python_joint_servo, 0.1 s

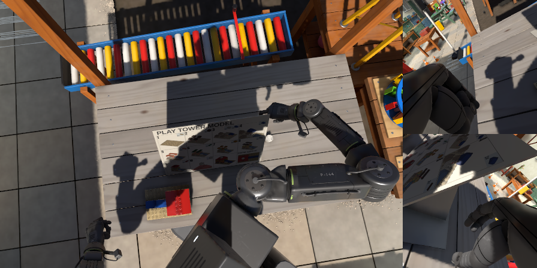R joints 79 147 -119 115 140 -42 -93, 111 -490 898, 8 7 -99, 93 35 11, 42, tips 13 12 104, 20 66 105, 5 66 105, -8 34 56, -18 33 50. L joints 35 81 -63 138 46 -38 44, 369 194 917, -3 -20 -98, -88 47 -7, 0, tips 18 -37 68, 15 -39 104, 5 -37 62, -9 -34 55, -19 -32 50. Torso joints 745. Base. Camera 198 -124 1933, 9 -15 -98, -81 -59 1
right.servo_j([1.381, 2.562, -2.084, 2.002, 2.447, -0.739, -1.615])
right.gripper.move(0.042)
right.move_thumb(0.013, 0.012, 0.104)
right.move_index(0.020, 0.066, 0.105)
right.move_middle(0.005, 0.066, 0.105)
right.move_ring(-0.008, 0.034, 0.056)
right.move_little(-0.018, 0.033, 0.050)
left.servo_j([0.615, 1.422, -1.095, 2.414, 0.807, -0.666, 0.759])
left.gripper.move(0.000)
left.move_thumb(0.018, -0.037, 0.068)
left.move_index(0.015, -0.039, 0.104)
left.move_middle(0.005, -0.037, 0.062)
left.move_ring(-0.009, -0.034, 0.055)
left.move_little(-0.019, -0.032, 0.050)
torso.move(0.745)
base.move(0.000, 0.000, 0.000)

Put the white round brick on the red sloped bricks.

right.servo_j([1.295, 2.577, -2.291, 1.984, 2.753, -0.546, -1.955])
right.gripper.move(0.041)
right.move_index(0.020, 0.067, 0.105)
right.move_ring(-0.009, 0.034, 0.056)
left.servo_j([0.612, 1.420, -1.097, 2.412, 0.801, -0.664, 0.762])
left.move_index(0.014, -0.040, 0.105)
left.move_ring(-0.008, -0.034, 0.055)
torso.move(0.746)
